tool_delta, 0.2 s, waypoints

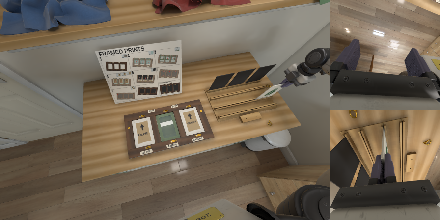R 621 547 390, 0 100 0, 24 0 -97, 3. L -377 240 -133, 0 100 0, 94 0 34, 94. Base. Head -20 66. Camera 1522, 0 91 41, 100 0 0

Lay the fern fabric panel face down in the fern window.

R500500491500500500497 B500500500
